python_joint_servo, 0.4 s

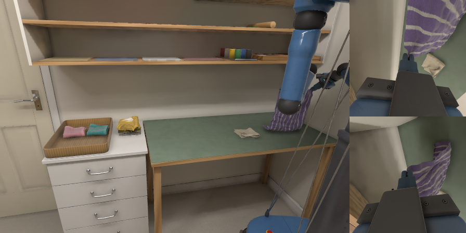R joints -4 -11 133 7 -75 82, 496 -162 329, 72 16 -68, -66 -15 -74, 3. L joints -41 -9 131 -37 -90 -47, 442 76 329, 72 17 -67, -66 -15 -74, 2. Torso joints 841. Base. Camera -848 753 620, 93 2 -36, 3 -100 2
right.servo_j([-0.066, -0.192, 2.325, 0.120, -1.311, 1.437])
right.gripper.move(0.003)
left.servo_j([-0.719, -0.158, 2.291, -0.643, -1.564, -0.821])
left.gripper.move(0.002)
torso.move(0.841)
base.move(0.000, 0.000, 0.000)

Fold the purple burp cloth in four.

right.servo_j([-0.067, -0.192, 2.323, 0.118, -1.318, 1.438])
right.gripper.move(0.000)
left.servo_j([-0.720, -0.161, 2.290, -0.638, -1.568, -0.819])
left.gripper.move(0.000)
